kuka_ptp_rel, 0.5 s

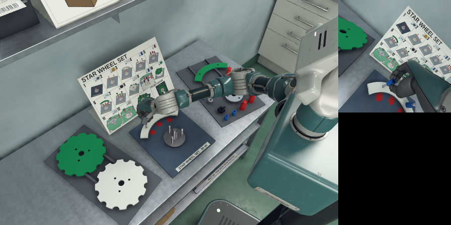R joints 42 32 -63 98 14 -76 70, 578 -84 878, 5 0 -100, 98 -18 5, 10, tips 15 35 124, 24 61 125, 6 59 125, -10 43 55, -22 42 51. Torso joints 782. Base. Camera 147 420 1812, 31 -51 -80, -85 -53 1

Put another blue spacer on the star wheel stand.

PTP_REL {A1 -0.90, A2 -0.42, A3 -0.31, A4 -1.63, A5 -1.03, A6 1.70, A7 0.28}
GRIP(0.0)
SET_thumb({thumb_x 1.0, thumb_y 0.1, thumb_z 0.0})
SET_index({index_x -0.5, index_y -1.4, index_z -0.9})
